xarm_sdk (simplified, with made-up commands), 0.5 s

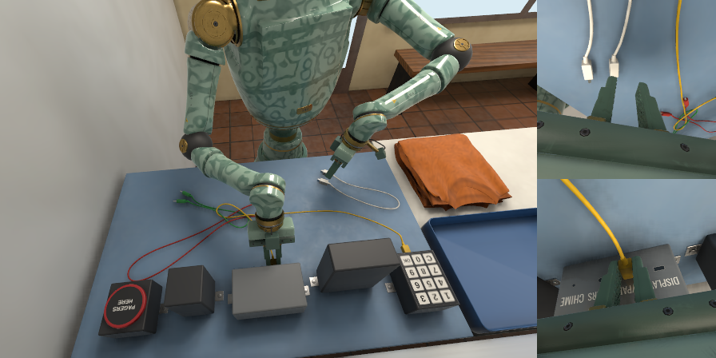R 533 -308 46, 44 -15 -89, 34 94 1, 16. L 369 -23 77, -4 -33 -94, 51 -82 26, 26. Base. Camera 732 -401 709, -54 24 -80, 43 90 -2
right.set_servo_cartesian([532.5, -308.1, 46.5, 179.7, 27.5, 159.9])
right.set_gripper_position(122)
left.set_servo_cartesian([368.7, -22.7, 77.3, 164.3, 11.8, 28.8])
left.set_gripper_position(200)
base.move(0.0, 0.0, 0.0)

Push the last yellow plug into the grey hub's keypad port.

right.set_servo_cartesian([534.1, -307.6, 46.0, 179.5, 27.5, 159.8])
right.set_gripper_position(215)
left.set_servo_cartesian([363.7, -26.1, 70.8, 168.7, 13.7, 32.2])
